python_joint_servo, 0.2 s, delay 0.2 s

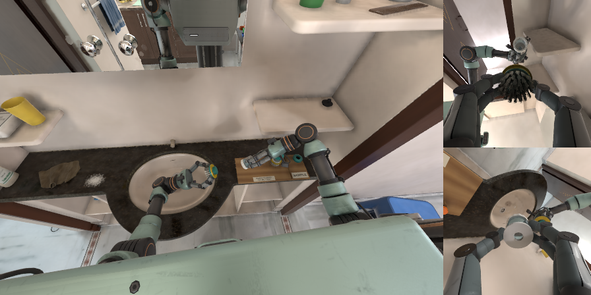R joints 5 26 102 78 -95 -117, 441 -183 1029, 1 78 -63, -67 47 57, 35, tips 0 -26 145, 12 26 146, -12 26 146. L joints 9 -2 55 108 -98 145, 422 1 1011, 0 -93 37, 99 7 16, 39, tips 0 28 145, 12 -28 146, -12 -27 146. Torso joints 853. Base. Camera 125 -11 1604, 57 -8 -82, -14 -99 0
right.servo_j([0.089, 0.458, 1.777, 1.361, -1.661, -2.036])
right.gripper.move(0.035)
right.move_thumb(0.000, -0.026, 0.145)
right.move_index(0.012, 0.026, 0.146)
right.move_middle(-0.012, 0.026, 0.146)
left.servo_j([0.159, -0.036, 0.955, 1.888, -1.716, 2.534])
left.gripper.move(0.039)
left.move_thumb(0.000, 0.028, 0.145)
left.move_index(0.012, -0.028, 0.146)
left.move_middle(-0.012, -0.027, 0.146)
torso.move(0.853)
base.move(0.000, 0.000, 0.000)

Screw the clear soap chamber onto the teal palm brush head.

right.servo_j([0.079, 0.348, 1.782, 1.476, -1.625, -2.240])
right.gripper.move(0.020)
right.move_thumb(0.000, -0.003, 0.136)
right.move_index(0.012, 0.006, 0.140)
right.move_middle(-0.012, 0.007, 0.140)
left.gripper.move(0.024)
left.move_thumb(0.000, 0.005, 0.137)
left.move_index(0.012, -0.009, 0.140)
left.move_middle(-0.012, -0.007, 0.139)
